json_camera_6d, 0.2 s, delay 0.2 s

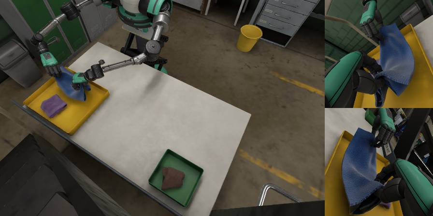R -653 -217 1164, 3 73 68, 63 51 -58, 6, tips 16 38 123, 21 58 125, 4 59 125, -13 54 122, -28 56 109. L -491 -135 1121, -29 54 79, 93 34 11, 5, tips 16 -39 124, 21 -59 125, 4 -59 125, -12 -53 122, -28 -55 109. Base. Camera 1044, 1 -50 -86
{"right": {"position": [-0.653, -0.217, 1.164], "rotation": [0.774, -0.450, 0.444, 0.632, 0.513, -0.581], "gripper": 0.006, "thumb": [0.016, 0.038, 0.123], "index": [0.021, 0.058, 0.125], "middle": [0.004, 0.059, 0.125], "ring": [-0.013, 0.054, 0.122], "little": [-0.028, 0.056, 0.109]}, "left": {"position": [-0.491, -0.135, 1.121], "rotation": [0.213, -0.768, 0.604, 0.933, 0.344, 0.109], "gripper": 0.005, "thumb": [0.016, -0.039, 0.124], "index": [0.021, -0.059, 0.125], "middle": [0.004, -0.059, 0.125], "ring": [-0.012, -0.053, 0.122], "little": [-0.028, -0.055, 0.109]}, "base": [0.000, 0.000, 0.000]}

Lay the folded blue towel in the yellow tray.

{"right": {"position": [-0.663, -0.185, 1.204], "rotation": [0.772, -0.434, 0.464, 0.635, 0.503, -0.586], "gripper": 0.000, "thumb": [0.017, 0.050, 0.119], "index": [0.021, 0.051, 0.123], "middle": [0.005, 0.056, 0.124], "ring": [-0.013, 0.054, 0.122], "little": [-0.028, 0.056, 0.109]}, "left": {"position": [-0.493, -0.100, 1.157], "rotation": [0.203, -0.752, 0.627, 0.931, 0.347, 0.116], "gripper": 0.000, "thumb": [0.017, -0.051, 0.119], "index": [0.020, -0.051, 0.122], "middle": [0.005, -0.055, 0.124], "ring": [-0.012, -0.053, 0.122], "little": [-0.028, -0.055, 0.109]}, "base": [0.000, 0.000, 0.000]}
